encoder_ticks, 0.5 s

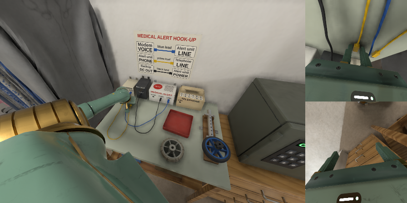R joints 13 41 -27 102 75 -108 63, 374 -319 775, 0 0 -100, 0 100 0, 110. L joints -4 52 5 85 52 -68 61, 407 620 819, 37 34 -87, -67 74 0, 23. Torso joints 369. Base. Head 47 43. Camera 112 60 1411, 50 53 -68, 73 -69 0
2194,2517,1745,3211,2896,817,2760,110,2003,2645,2107,3015,2640,1275,2738,23,369,0,0,2048,2577,2537

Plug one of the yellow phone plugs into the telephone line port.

2195,2517,1745,3211,2897,817,2761,110,2004,2641,2105,3008,2635,1285,2733,0,369,0,0,2048,2577,2537
